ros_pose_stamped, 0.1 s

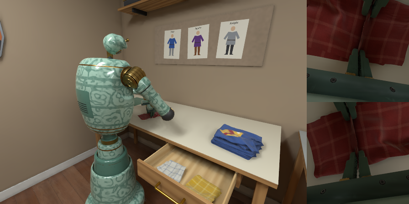R 416 -51 818, 16 34 -93, 90 -44 -1, 6. L 458 31 817, -12 -26 -96, -90 43 0, 3. Base. Camera -505 -884 1320, 72 63 -29, 66 -75 -1
right_pose: {position: {x: 0.4156, y: -0.0508, z: 0.8178}, orientation: {x: -0.832, y: -0.520, z: -0.162, w: 0.105}}
right_gripper: {position: 0.0062}
left_pose: {position: {x: 0.4580, y: 0.0312, z: 0.8167}, orientation: {x: 0.530, y: -0.836, z: 0.077, w: 0.124}}
left_gripper: {position: 0.0027}
base: {forward: 0.0000, left: 0.0000, turn_left: 0.000}

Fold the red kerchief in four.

right_pose: {position: {x: 0.4160, y: -0.0515, z: 0.8279}, orientation: {x: -0.833, y: -0.520, z: -0.159, w: 0.104}}
right_gripper: {position: 0.0044}
left_pose: {position: {x: 0.4595, y: 0.0328, z: 0.8271}, orientation: {x: 0.533, y: -0.835, z: 0.073, w: 0.121}}
left_gripper: {position: 0.0017}
base: {forward: 0.0000, left: 0.0002, turn_left: 0.000}
